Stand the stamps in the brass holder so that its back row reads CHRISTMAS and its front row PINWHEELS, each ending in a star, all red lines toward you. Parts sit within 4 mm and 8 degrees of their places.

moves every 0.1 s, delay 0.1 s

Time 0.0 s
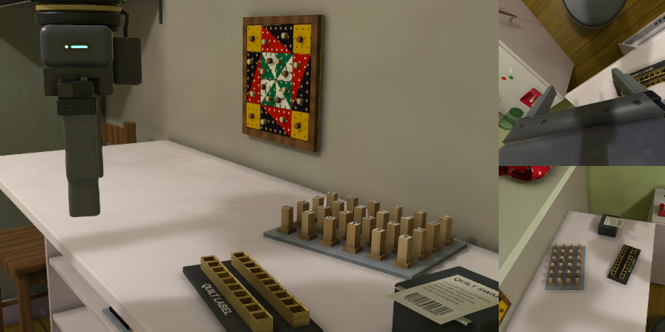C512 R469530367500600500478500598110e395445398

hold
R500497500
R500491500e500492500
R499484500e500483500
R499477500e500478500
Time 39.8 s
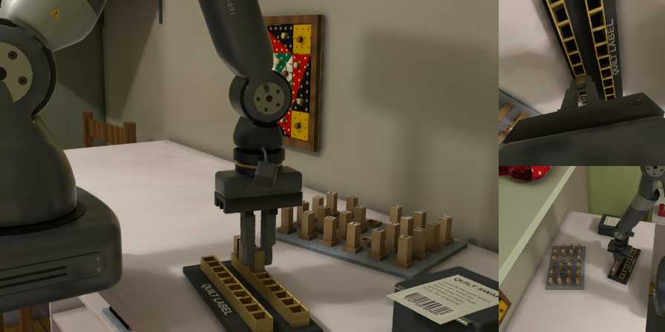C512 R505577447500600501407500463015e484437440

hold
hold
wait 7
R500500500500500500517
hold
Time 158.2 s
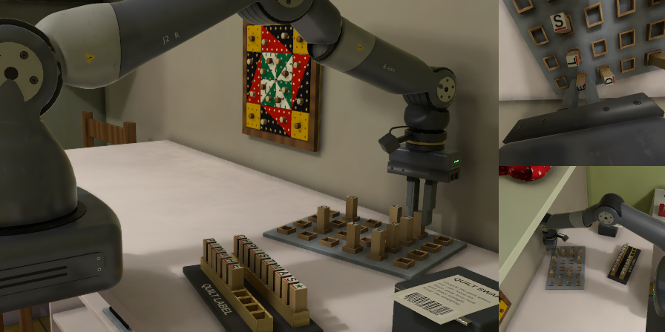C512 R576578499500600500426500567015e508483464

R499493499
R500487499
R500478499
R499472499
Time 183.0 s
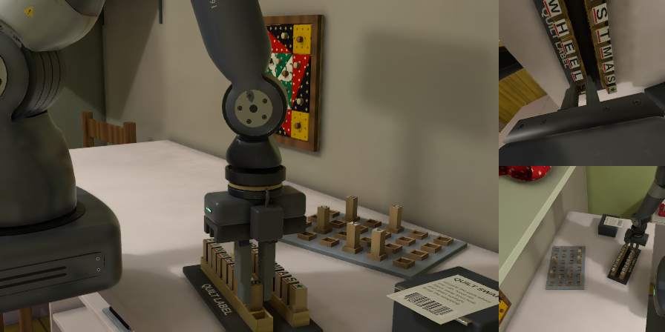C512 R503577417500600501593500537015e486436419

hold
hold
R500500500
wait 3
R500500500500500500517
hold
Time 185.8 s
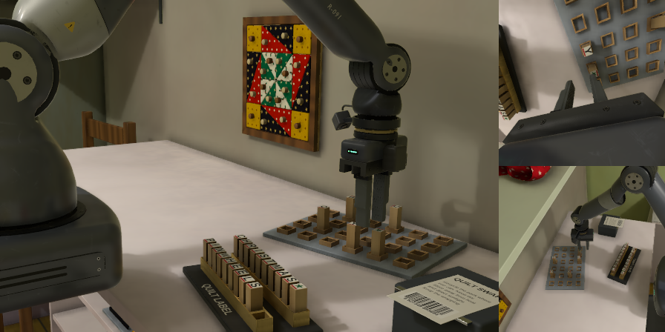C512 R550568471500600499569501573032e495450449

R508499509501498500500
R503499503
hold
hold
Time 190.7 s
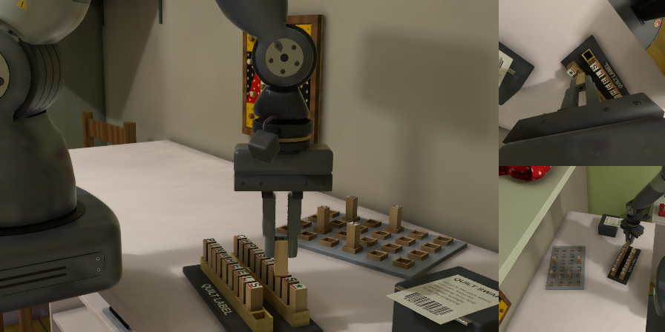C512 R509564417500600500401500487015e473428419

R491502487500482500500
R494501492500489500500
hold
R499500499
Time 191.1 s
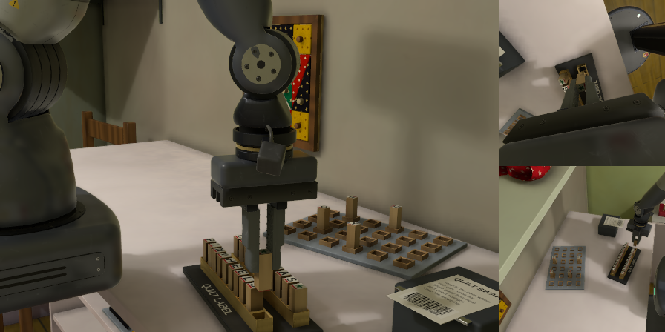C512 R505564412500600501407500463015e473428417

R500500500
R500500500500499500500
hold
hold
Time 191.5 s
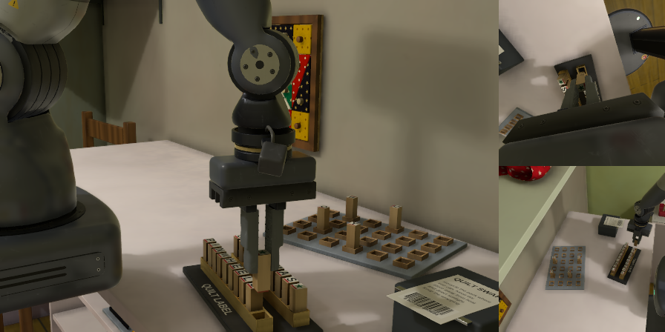C512 R505564412500600501407500463015e473428417

hold
hold
R500500500
R500500501
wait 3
R500507500
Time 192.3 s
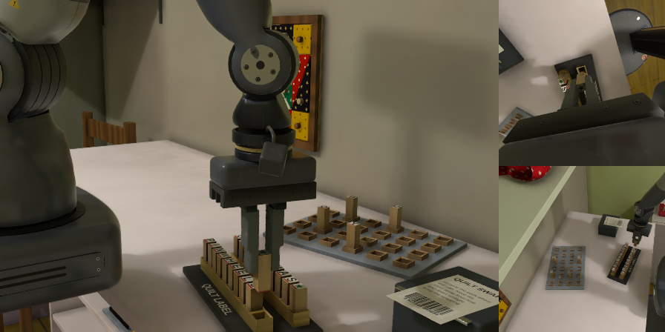C512 R505565412500600501407500463015e473428417

R499513501
R499517501
R499517500
R500513500
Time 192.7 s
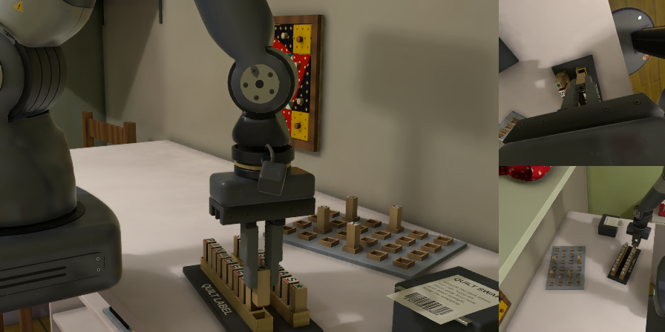C512 R505572413500600501407500463015e480432416

R500509500
R500508500
R499509500
R500508500
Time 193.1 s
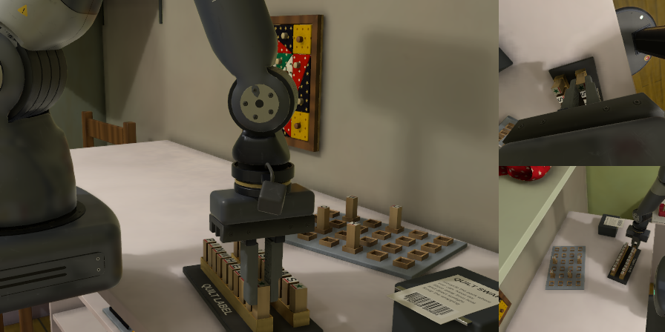C512 R505576413500600501407500463015e484435415

R500507500
R500504500
hold
R499501500
hold
R500500500
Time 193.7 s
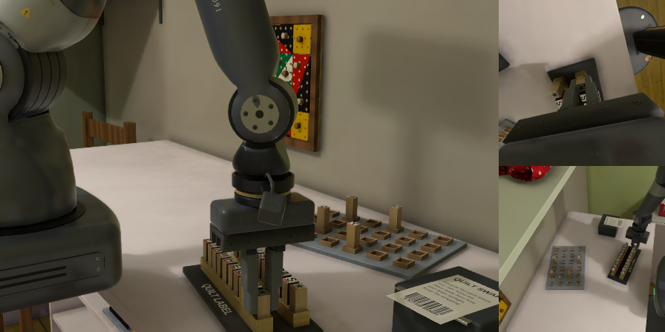C512 R505577413500600501407500463015e486436415

hold
hold
hold
R500500500500500500517
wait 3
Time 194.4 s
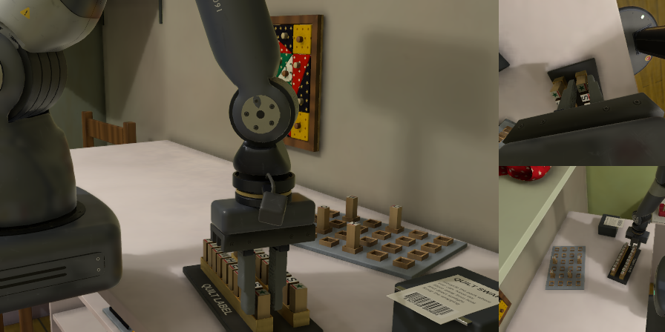C512 R505577413500600501407500463032e486437415

R499499500
R499494500
R499487500
R498476500
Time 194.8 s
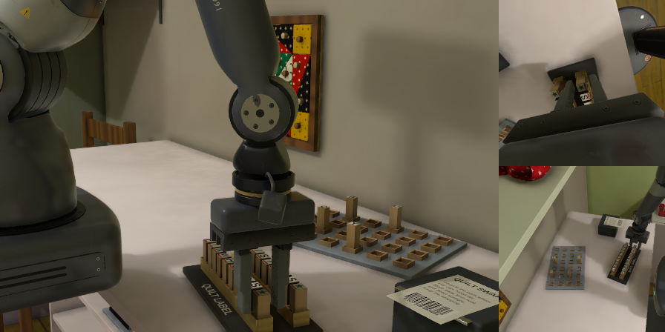C512 R505576413500600501407500463032e483435416

R497465500
R495459500
R491456501500500500540
R488458502500500500540
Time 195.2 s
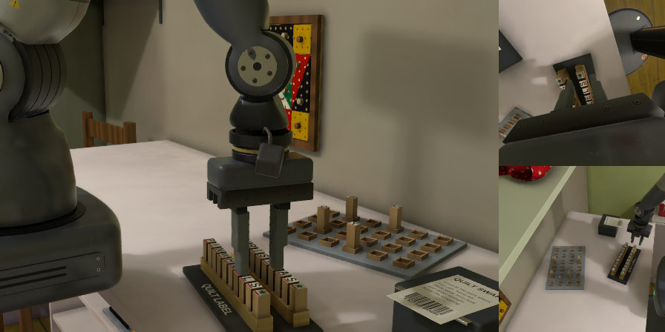C512 R504560413500600501407500463032e465424418

R487462502500500500540
R490473501500500500540
R493484501500500501540
R496492500500500501540
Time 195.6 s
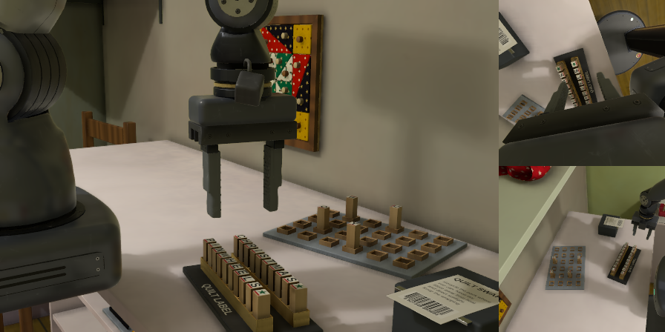C512 R498546414500600500407500463071e448419420

R499497500500500500539
hold
hold
hold
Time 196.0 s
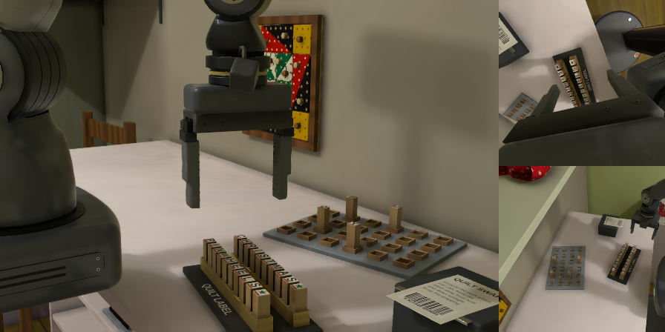C512 R498545414500600500407500463103e447419420

hold
hold
hold
hold
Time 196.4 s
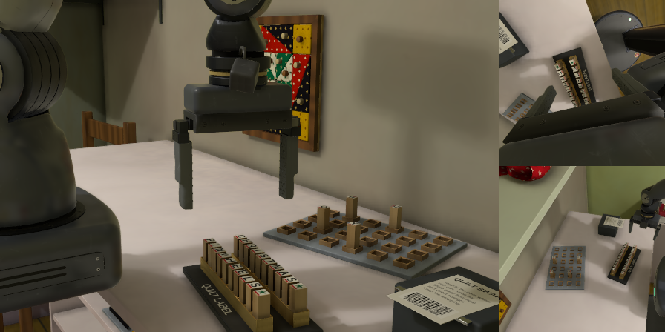C512 R498545414500600500407500463110e447419420

hold
hold
hold
hold
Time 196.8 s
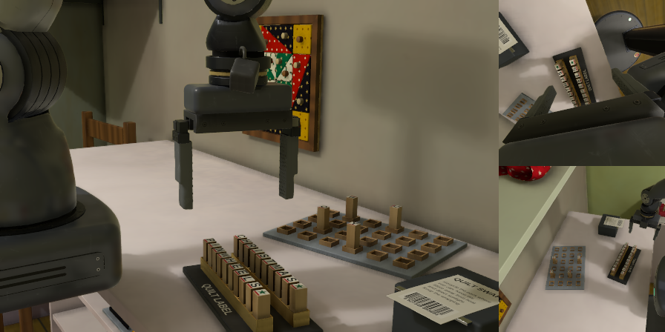C512 R498545414500600500407500463110e447419420

hold
hold
hold
hold
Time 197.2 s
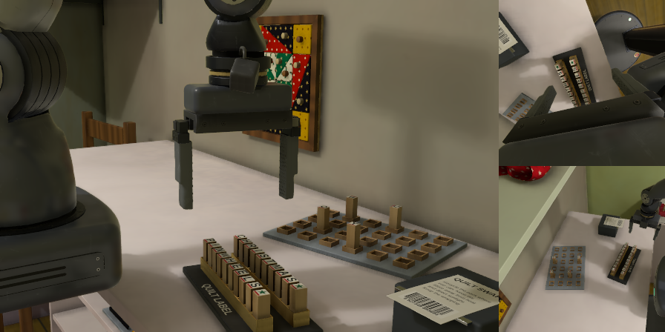C512 R498545414500600500407500463110e447419420

done
